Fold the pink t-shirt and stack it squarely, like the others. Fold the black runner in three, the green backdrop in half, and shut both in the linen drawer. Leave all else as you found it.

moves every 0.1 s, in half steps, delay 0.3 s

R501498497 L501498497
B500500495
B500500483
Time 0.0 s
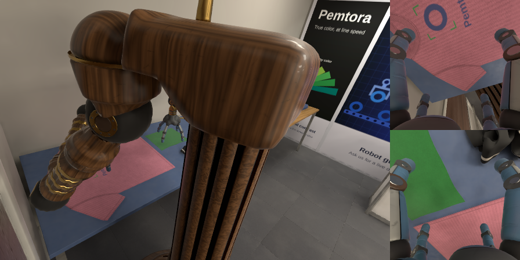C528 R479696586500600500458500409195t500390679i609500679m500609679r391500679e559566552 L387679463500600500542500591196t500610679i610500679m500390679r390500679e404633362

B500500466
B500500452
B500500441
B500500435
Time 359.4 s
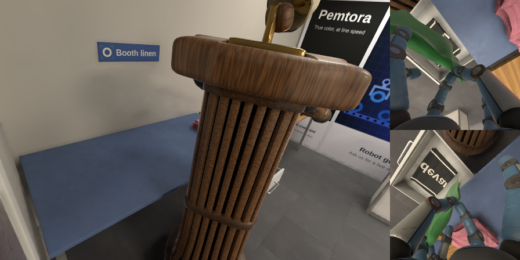C528 R614653548500600500433500574000t500493679i615500677m501511678r371500671e712594531 L638653590500600500425500566000t500510679i616500677m499491679r385500677e531589604

B496494449
B496495457
B497496465
B499497474
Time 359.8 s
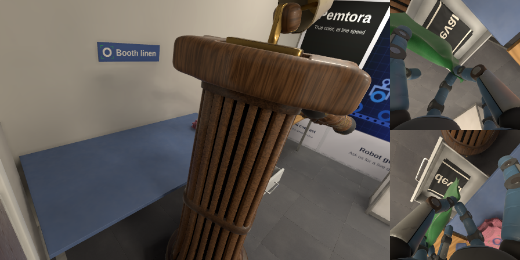C528 R632653535500600500448500586000t500493679i615500677m501511678r371500671e726595499 L664653572500600500439500579000t500510679i616500677m499491679r385500677e563589606

B499498484
hold
hold
hold
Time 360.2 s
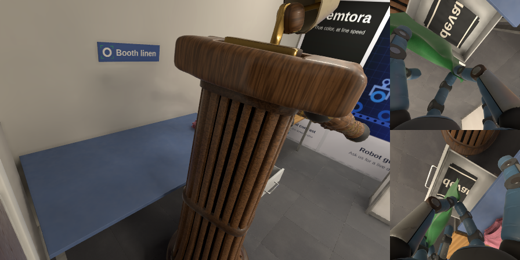C528 R641653527500600500457500590000t500493679i615500677m501511678r371500671e730594478 L676653560500600500447500585000t500510679i616500677m499491679r385500677e582589604

hold
hold
hold
hold
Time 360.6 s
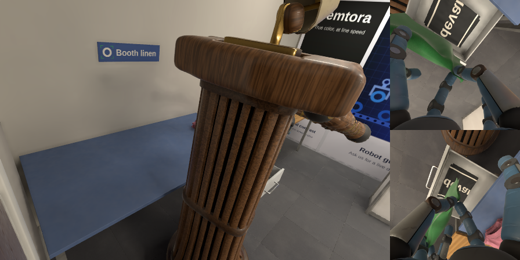C528 R641653527500600500457500590000t500493679i615500677m501511678r371500671e730594478 L676653561500600500447500585000t500510679i616500677m499491679r385500677e582589604

hold
hold
hold
hold
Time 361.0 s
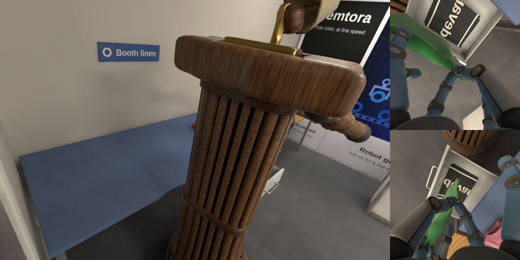C528 R641653527500600500457500590000t500493679i615500677m501511678r371500671e730594478 L676653560500600500447500585000t500510679i616500677m499491679r385500677e582589604

R499506498 L497506499
R499516498 L499516498
R501528497 L502528499
R504536499 L504534499500498500500
